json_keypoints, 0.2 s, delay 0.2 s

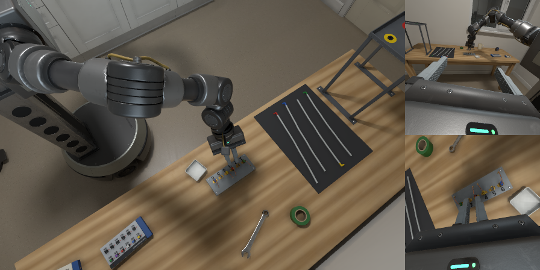R 437 -712 804, -1 -51 -86, -96 25 -13, 14. L 547 78 1049, -17 -98 -7, -98 17 -10, 110. Camera 239 -839 1567, 20 32 -93, 83 -56 -1
{"right": {"points": [438.1, -650.3, 907.2, 452.9, -716.3, 806.6, 420.1, -707.8, 802.1]}, "left": {"points": [566.7, 196.1, 1057.3, 483.0, 89.4, 1042.2, 610.3, 66.7, 1055.8]}}

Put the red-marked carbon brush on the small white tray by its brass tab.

{"right": {"points": [430.0, -680.8, 874.5, 444.9, -746.8, 774.0, 412.2, -738.4, 769.4]}, "left": {"points": [566.5, 195.6, 1057.6, 482.8, 89.0, 1042.4, 610.1, 66.3, 1056.0]}}
